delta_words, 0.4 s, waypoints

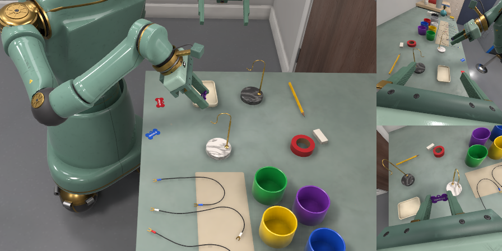R 65 788 836, 63 77 -4, -5 -1 -100, 37. L 125 738 1094, 1 46 -89, -100 0 -1, 110. Camera 919, 3 73 68, 100 -4 0

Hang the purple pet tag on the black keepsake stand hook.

R right 83 down 3 away 134 cw 1 tipleft 1 close 3 L right 0
